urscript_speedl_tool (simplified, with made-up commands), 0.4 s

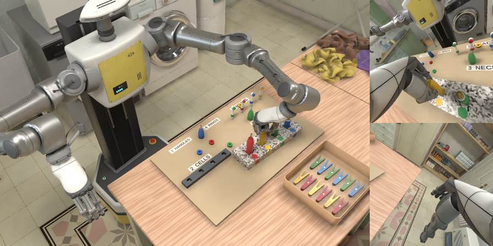R -321 826 491, 0 100 0, 57 0 -82, 104, tips 9 -10 133, 25 112 135, 7 113 135, -11 113 131. L 242 967 834, 0 100 -1, 98 0 -18, 11, tips 16 -32 134, 16 -70 135, 7 -48 68, -12 -47 60. Base. Camera 1076, -4 73 68, 100 6 0

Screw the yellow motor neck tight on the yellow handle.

right: speedl(in_tool([-0.001, 0.001, 0.001, 0.00, 0.00, 0.00]), a=5)
right: rq_move(0)
right: set_thumb([0.000, 0.000, 0.000])
right: set_index([0.000, 0.000, 0.000])
right: set_middle([0.000, 0.000, 0.000])
right: set_ring([0.000, 0.000, 0.000])
left: speedl(in_tool([-0.003, 0.000, 0.000, 0.00, 0.00, -0.06]), a=5)
left: rq_move(230)
left: set_thumb([0.000, 0.012, 0.003])
left: set_index([-0.004, -0.014, 0.003])
left: set_middle([0.000, 0.000, -0.001])
left: set_ring([-0.001, 0.000, -0.001])
set_base([0.000, 0.000, 0.000])
